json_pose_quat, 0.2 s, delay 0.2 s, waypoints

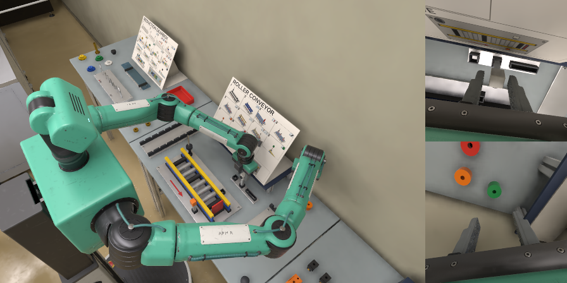R 788 -283 131, 17 9 -98, -49 87 0, 54. L 614 -101 99, 0 0 -100, 1 -100 0, 38. Base. Camera 79 -618 1217, 37 52 -77, 80 -60 -1
{"right": {"position": [0.788, -0.283, 0.131], "rotation": [0.092, -0.254, 0.963, 0.023], "gripper": 0.054}, "left": {"position": [0.614, -0.101, 0.099], "rotation": [0.002, -1.000, -0.005, 0.002], "gripper": 0.038}, "base": [0.000, 0.000, 0.000]}

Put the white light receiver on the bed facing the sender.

{"right": {"rotation": [0.090, -0.255, 0.962, 0.021]}, "left": {"position": [0.615, -0.101, 0.093], "rotation": [0.001, -1.000, -0.005, 0.001]}}
